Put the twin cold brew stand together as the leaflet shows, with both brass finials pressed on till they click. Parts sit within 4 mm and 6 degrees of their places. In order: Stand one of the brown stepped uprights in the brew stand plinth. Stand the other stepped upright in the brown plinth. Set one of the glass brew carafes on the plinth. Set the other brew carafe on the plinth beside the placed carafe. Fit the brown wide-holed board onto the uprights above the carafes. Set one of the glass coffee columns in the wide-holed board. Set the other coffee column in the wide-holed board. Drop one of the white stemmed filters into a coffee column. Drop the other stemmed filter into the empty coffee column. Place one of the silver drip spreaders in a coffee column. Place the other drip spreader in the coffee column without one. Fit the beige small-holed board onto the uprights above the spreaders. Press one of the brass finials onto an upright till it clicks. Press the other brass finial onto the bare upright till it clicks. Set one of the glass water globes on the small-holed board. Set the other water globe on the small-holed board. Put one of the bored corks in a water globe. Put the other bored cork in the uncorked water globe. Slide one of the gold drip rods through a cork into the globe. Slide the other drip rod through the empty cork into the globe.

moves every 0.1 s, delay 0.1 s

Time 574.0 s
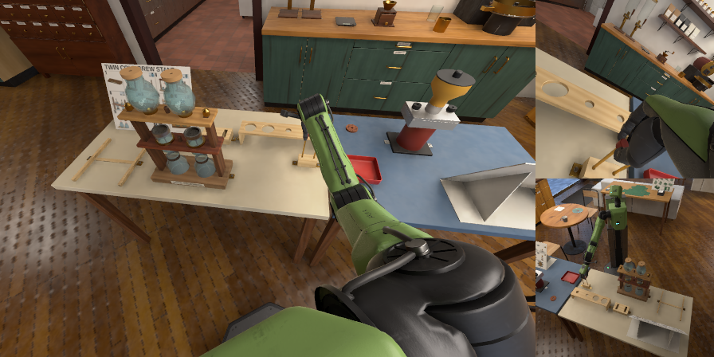C552 R537630404502600506534494594009t516533625i521559626m504556626r490541565e551608311 E475552

Rt500508498i500492497
Rt500510497i500492496m501498498
Rt500511497
Rt501513496i499492497m500497499
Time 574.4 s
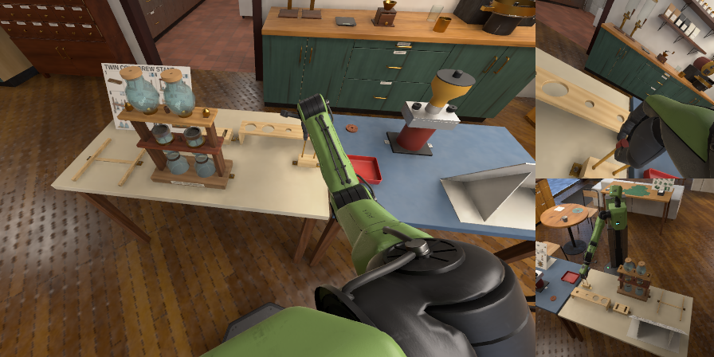C552 R537630404502600506534494594008t515534625i522558625m505556625r490541565e551608311 E475552

hold
R499498500
R500492500
R500485500500501500500
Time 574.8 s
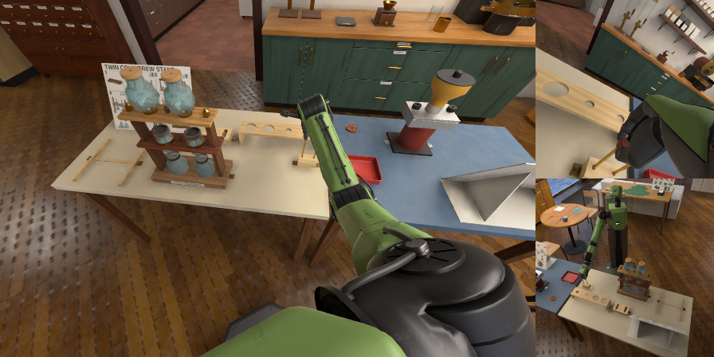C552 R537628404502600506534494594008t514535624i522559625m504556625r490541565e551607312 E475552

R500481500
R500480500500501500500
R500480500
R501480500
